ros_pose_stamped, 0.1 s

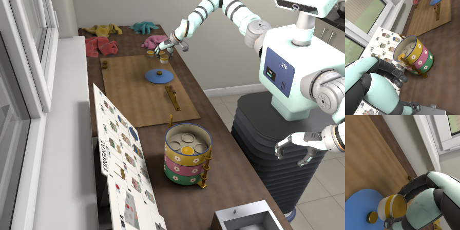R 451 -438 167, -8 -33 -94, 97 -25 0, 38, tips 13 12 104, 18 63 105, 3 63 105. L 316 398 274, 6 -6 -100, -70 71 -8, 38, tips 13 -14 104, 18 -65 105, 4 -65 105. Base. Camera 781 778 796, -24 -74 -62, -96 27 5
right_pose: {position: {x: 0.4512, y: -0.4378, z: 0.1672}, orientation: {x: 0.779, y: 0.603, z: -0.135, w: 0.107}}
right_gripper: {position: 0.0381}
right_thumb: {thumb_x: 0.0128, thumb_y: 0.0125, thumb_z: 0.1045}
right_index: {index_x: 0.0177, index_y: 0.0630, index_z: 0.1052}
right_middle: {middle_x: 0.0030, middle_y: 0.0632, middle_z: 0.1048}
left_pose: {position: {x: 0.3158, y: 0.3984, z: 0.2743}, orientation: {x: -0.378, y: 0.925, z: -0.039, w: 0.016}}
left_gripper: {position: 0.0376}
left_thumb: {thumb_x: 0.0130, thumb_y: -0.0144, thumb_z: 0.1043}
left_index: {index_x: 0.0177, index_y: -0.0647, index_z: 0.1055}
left_middle: {middle_x: 0.0036, middle_y: -0.0646, middle_z: 0.1051}
base: {forward: 0.0000, left: 0.0000, turn_left: 0.000}

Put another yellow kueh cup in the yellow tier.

right_pose: {position: {x: 0.4608, y: -0.3866, z: 0.1807}, orientation: {x: 0.777, y: 0.606, z: -0.135, w: 0.107}}
right_gripper: {position: 0.0231}
right_thumb: {thumb_x: 0.0131, thumb_y: 0.0234, thumb_z: 0.1033}
right_index: {index_x: 0.0179, index_y: 0.0560, index_z: 0.1040}
right_middle: {middle_x: 0.0032, middle_y: 0.0594, middle_z: 0.1039}
left_pose: {position: {x: 0.3158, y: 0.3984, z: 0.2743}, orientation: {x: -0.378, y: 0.925, z: -0.040, w: 0.015}}
left_gripper: {position: 0.0378}
left_thumb: {thumb_x: 0.0131, thumb_y: -0.0141, thumb_z: 0.1044}
left_index: {index_x: 0.0177, index_y: -0.0646, index_z: 0.1055}
left_middle: {middle_x: 0.0036, middle_y: -0.0650, middle_z: 0.1053}
base: {forward: 0.0000, left: 0.0001, turn_left: 0.000}
